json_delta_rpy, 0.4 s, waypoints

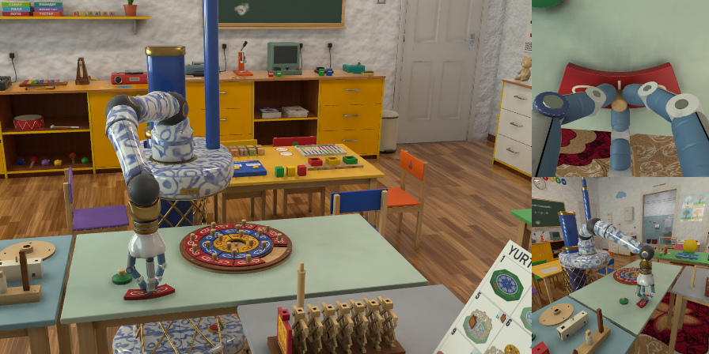R 640 -105 773, 0 0 -100, 39 92 0, 9, tips 0 -13 146, 10 5 146, -11 7 146. Base. Camera 1974 -112 1480, -93 21 -31, 21 98 1

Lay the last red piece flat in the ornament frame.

{"arm": {"position": {"x": -2.2, "y": 3.6, "z": 20.0}, "rotation": {"roll": -0.3, "pitch": 0.4, "yaw": -0.3}, "grip": 0.00, "thumb": {"thumb_x": 0.0, "thumb_y": 12.3, "thumb_z": -6.0}, "index": {"index_x": -14.9, "index_y": -8.7, "index_z": -9.4}, "middle": {"middle_x": 15.3, "middle_y": -8.6, "middle_z": -9.0}}, "base": {"forward": -0.1, "left": -0.1, "turn_left": 0.0}}
